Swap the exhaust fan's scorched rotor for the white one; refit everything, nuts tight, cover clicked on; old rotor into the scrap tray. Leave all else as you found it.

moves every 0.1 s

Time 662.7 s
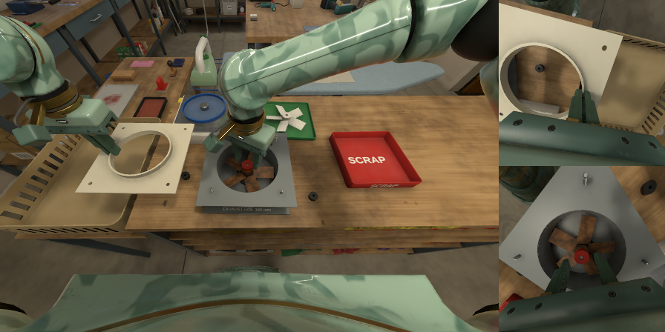C556 R500588309500600500414500551045e568508301 L421575309500600501400500503003e370515257

R500516499
R500513499e501511503
R500508499
hold
hold
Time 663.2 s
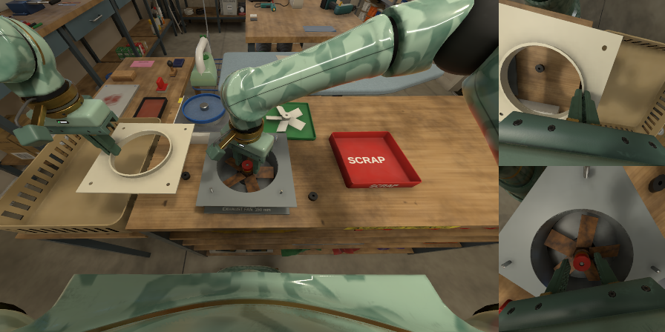C556 R500593310500600500414500551045e567513302 L421576309500600501400500503003e370515257

R500499499500500500460
R500499499500500500460
R500500500500500500460
R500500500500500500490
R500500500500500500490
R500500500500500500490
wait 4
R500500500500475500500
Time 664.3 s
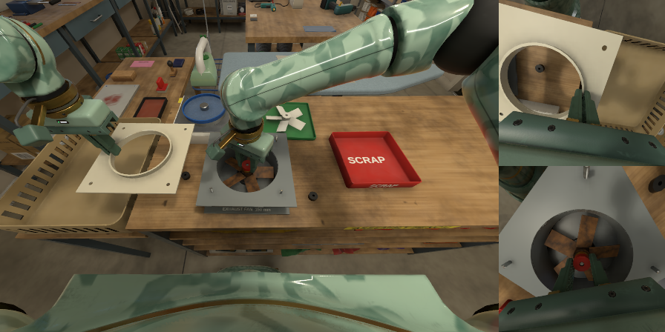C556 R500593310500600500414500551029e567513303 L421575309500600501400500503003e370515258

R500500500500450500500
R500500500500438500500
R500500499500436500500
R500500499500436500500
R500500499499437500500e507524502
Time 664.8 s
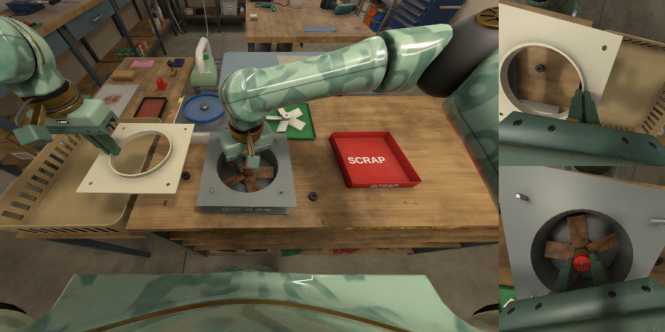C556 R500593310500600500412500453029e570523304 L421575309500600501400500503003e370515257

R500500499499438500500
R500500499499438500500
R500500499499438500500e502524501
R500500499499437500500
R500500499499437500500
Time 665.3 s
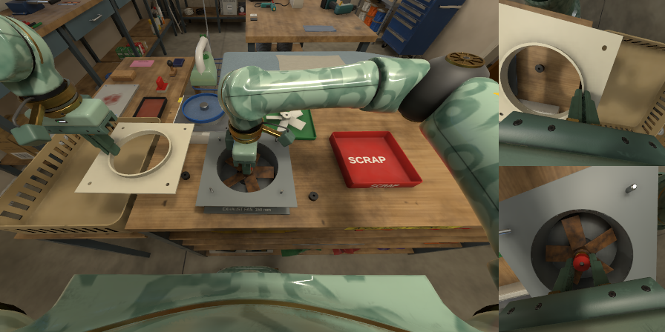C556 R500592309500600501492501400029e572534304 L421575309500600501400500503003e370515257

R500500499499437500500
R500500499499438500500e499524497
R500500499499438500500
R500500499499438499500
R500500499499437499500e496521497
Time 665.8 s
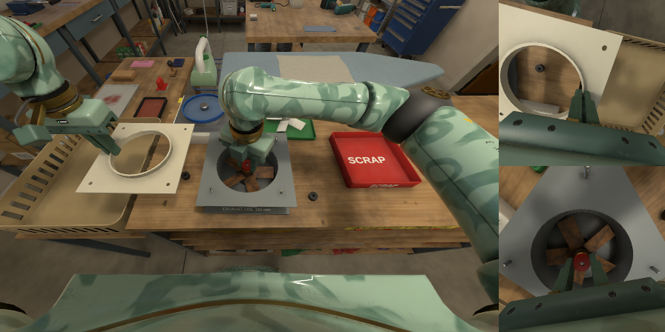C556 R500593310500600501591501460029e572546303 L421575309500600501400500503003e370515257

R500500499499437499500
R500500499499437499500
R500500499499437500500e493522495
R500500499499438500500
R499500499500438500500
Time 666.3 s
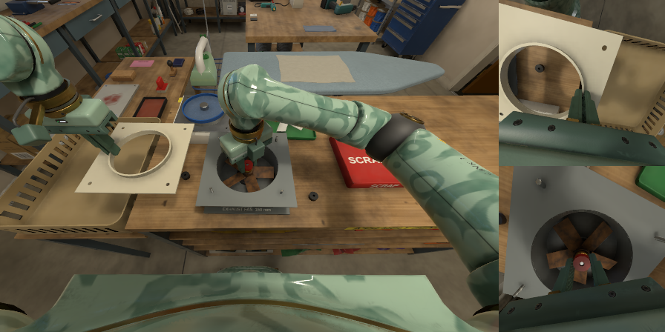C556 R500592309500600500576500565029e569556301 L421575309500600501400500503003e370515257

R499500499500437500500e496507497
R499500499499437500500e499501499
R499500499499446500512e499500500
R500500499500487500500
R500500499500533500500
